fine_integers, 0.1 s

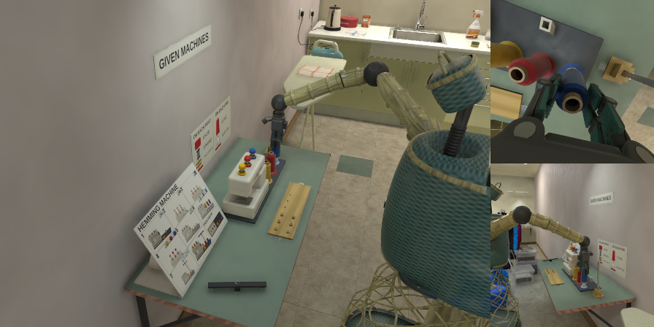R 853 -440 890, 1 0 -100, 21 -98 0, 48. Base. Camera 96 1275 1933, 41 -74 -54, -87 -49 2
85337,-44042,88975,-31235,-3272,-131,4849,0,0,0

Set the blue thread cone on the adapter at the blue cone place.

85340,-43991,87043,-31241,-3269,-154,4172,-8,0,-5
